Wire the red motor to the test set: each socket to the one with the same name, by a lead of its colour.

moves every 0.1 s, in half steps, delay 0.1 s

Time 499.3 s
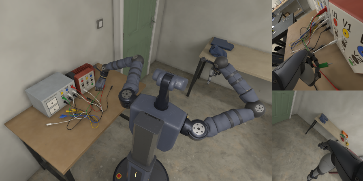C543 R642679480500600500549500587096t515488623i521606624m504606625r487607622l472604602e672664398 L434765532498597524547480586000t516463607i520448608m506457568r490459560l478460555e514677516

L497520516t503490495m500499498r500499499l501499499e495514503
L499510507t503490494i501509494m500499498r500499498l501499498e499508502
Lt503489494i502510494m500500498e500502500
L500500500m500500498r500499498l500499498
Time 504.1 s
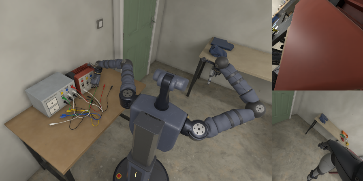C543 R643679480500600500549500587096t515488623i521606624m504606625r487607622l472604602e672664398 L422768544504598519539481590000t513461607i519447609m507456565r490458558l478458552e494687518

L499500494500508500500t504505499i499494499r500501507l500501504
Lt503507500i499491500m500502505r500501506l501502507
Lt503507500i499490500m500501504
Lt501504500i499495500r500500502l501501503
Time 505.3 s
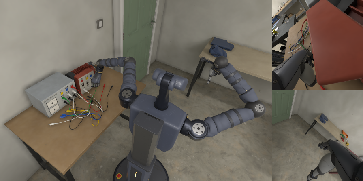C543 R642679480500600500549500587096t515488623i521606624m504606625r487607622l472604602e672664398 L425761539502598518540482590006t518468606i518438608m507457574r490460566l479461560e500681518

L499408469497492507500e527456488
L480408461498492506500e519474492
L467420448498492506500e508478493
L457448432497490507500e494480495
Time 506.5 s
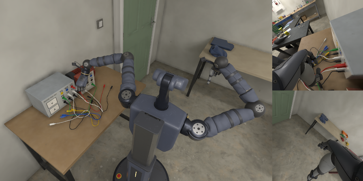C543 R642679480500600500549500587096t515488623i521606624m504606625r487607622l472604602e672664398 L399737492481598510521494598006t518468606i518438608m507457574r490460566l479461560e493669515

L445498409498490509500e443506495
L445500409495490509500e438506491
L445500409495490509500e438508488
L445500409497490510500e433510485
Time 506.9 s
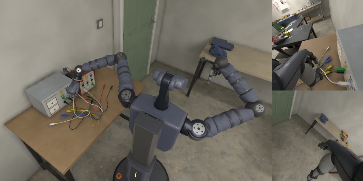C543 R642679480500600500549500587096t515488623i521606624m504606625r487607622l472604602e672664398 L388737475475597507515496599006t518468606i518438608m507457574r490460566l479461560e483670514

L446508411498490509500e431512481
L448526415498490509500e428518478
L452548423498492506500e429526476
L460570437498494506500e436532477
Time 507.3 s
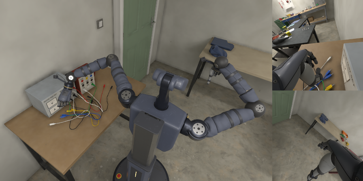C543 R642679480500600500549500587096t515488623i521606624m504606625r487607622l472604602e672664398 L375742454469595504507499600006t518468606i518438608m507457574r490460566l479461560e464674508

L469586449
L474590459499498504500
L476586463499496504500
L481576469
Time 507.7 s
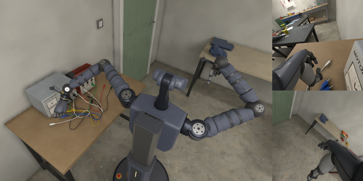C543 R642679480500600500549500587096t515488623i521606624m504606625r487607622l472604602e672664398 L369761444466594502505500600006t518468606i518438608m507457574r490460566l479461560e452683503

L484560475
L489542481499498502500
L494528488e484508487
Le491500492
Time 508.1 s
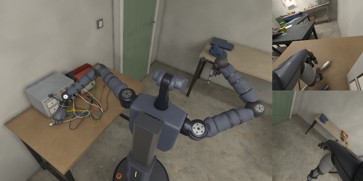C543 R642679480500600500549500587096t515488623i521606624m504606625r487607622l472604602e672664398 L366771440465594501503501600006t518468606i518438608m507457574r490460566l479461560e446689499

L500502497
hold
L500500500
L499502502t500502500i500499500
L492510501
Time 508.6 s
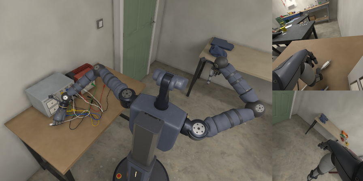C543 R642679480500600500549500587096t515488623i521606624m504606625r487607622l472604602e672664398 L366771440465594501503500600006t518468606i518438608m507457574r490460566l479461560e446688499

L486520502501500498500
L484528500
L487530500
L493526499
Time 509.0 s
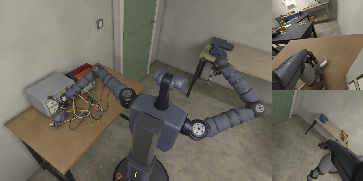C543 R642679480500600500549500587096t515488623i521606624m504606625r487607622l472604602e672664398 L364775440466594501503500600008t518470606i518437608m507457574r490460566l479461560e443691497

L497518500
L500508500
L502504501
Lt499500500
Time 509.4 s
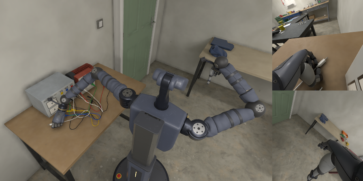C543 R643679480500600500549500587096t515488623i521606624m504606625r487607622l472604602e672664398 L363779440466594501503500600008t518470606i518437608m507457574r490460566l479461560e442693496

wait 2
L502506501t499500501
Lt499495500i500504500
hold
Li500505500
Li501504500
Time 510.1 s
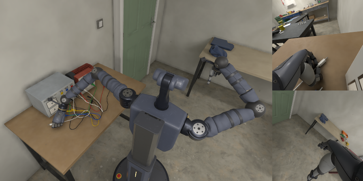C543 R643679480500600500549500587096t515488623i521606624m504606625r487607622l472604602e672664398 L363779440466594501503500600002t518466606i518440607m507457574r490460566l479461560e442693496

Li501504501
Lt500503501i500502501
Lt500497498i500504498m500500499r500500499l500500499
Lt501488493i502511492m500500497r500500497l500500497
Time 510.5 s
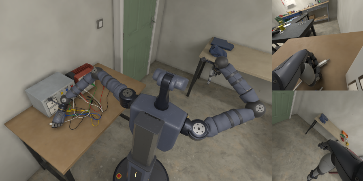C543 R643679480500600500549500587096t515488623i521606624m504606625r487607622l472604602e672664398 L363779440466594501503500600000t518465606i519443608m507457574r490460566l479461560e442693496

Lt503480488i504517487
Lt503480489i504517489m500500497r500500497l501499497
L501498498m500500497r500500497
L505486497m500500497l501499498
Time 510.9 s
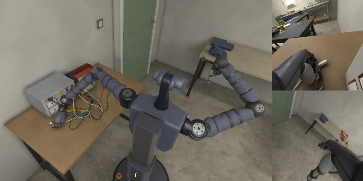C543 R642679480500600500549500587096t515488623i521606624m504606625r487607622l472604602e672664398 L363780440466594501503500600000t518462604i519447605m507457571r490460562l479460556e442693496

L514472496500502500500t502483490i503516490m500500497r500500497l500500498
L529460493t502487493i503513493m500500497l500500498
L547454486500504500500t501491495i502509495m500500497r500499497l500500498
L565452480500506500500t501491495i502509495m500500497r500499497l500499498
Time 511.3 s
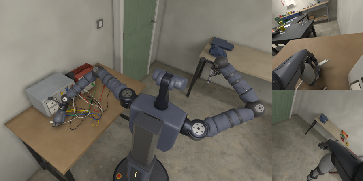C543 R642679480500600500549500587096t515488623i521606624m504606625r487607622l472604602e672664398 L367773439466594502505500600000t518462605i519447607m507457567r490460559l479460553e446687499

L577452477500506497500m500500497l500499498e533428513
L587454478t501490495i502510495m500499498r499499498e535426510
L593458480498500496500t501487493i502512493l500499499e541430510
L596462492497496497500t502485491i503514491m500499499r499498499
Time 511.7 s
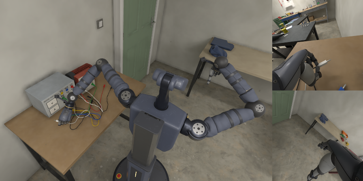C543 R642679480500600500549500587096t515488623i521606624m504606625r487607622l472604602e672664398 L385763434467594503508500600000t518462606i519447607m507456563r490458556l478459551e454672502

L596468511498490496500t502482489i503516489
L595474532497488495500t503480487i503518487r500499500
L589484549495486493500t504478486i504519486e610520555
L585492560495486493500t504478485e618532551
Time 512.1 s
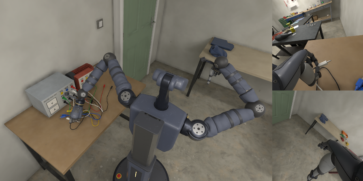C543 R642679480500600500549500587096t515488623i521606624m504606625r487607622l472604602e672664398 L405757438470595499502502600000t517462606i519447607m507455563r490457556l478458551e473669511

L583496566495486493500i504520485e624534540
L581500568495490493500e622530526
L579500571495494493500e620522514
L576496571497498495500e618512503
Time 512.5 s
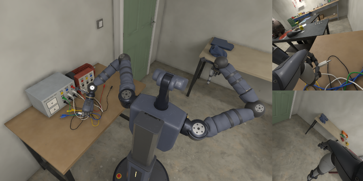C543 R642679480500600500549500587096t515488623i521606624m504606625r487607622l472604602e672664398 L423756451474596493494505600000t517461606i519447607m507455563r490457556l478458551e499675517

L569490574497504495500e610504491
L556474581498510496500e605492481
L536462586498516496500e586484476
L509464592500522497500e552486480
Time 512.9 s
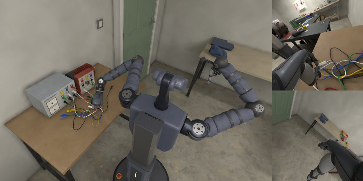C543 R642679480500600500549500587096t515488623i521606624m504606625r487607622l472604602e672664398 L435753466475597492497507600000t517461606i519447607m507455563r490457556l478458551e517675515

L485474596501526496500
L474486600503530497500t504480487i504518487
L471498603504532498500t503484491i503515491m500499499r500499499l500500499e503500500
L474508600504534498500t502489494i502511494e496502502
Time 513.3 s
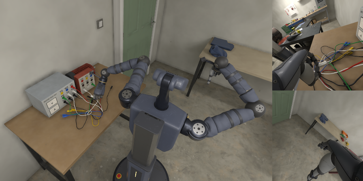C543 R642679480500600500549500587096t515488623i521606624m504606625r487607622l472604602e672664398 L435747486477597497515507599000t517461606i519447607m507455563r490457556l478458551e526673512

L476520596504534498500e488508506
L479538591504532498500t503487492i503512492e485518509
L482554583506528499500t503488493i502511493l500500501e483528512
L483564569506522499500t503486491i503513491m500500501r500501501e482536513
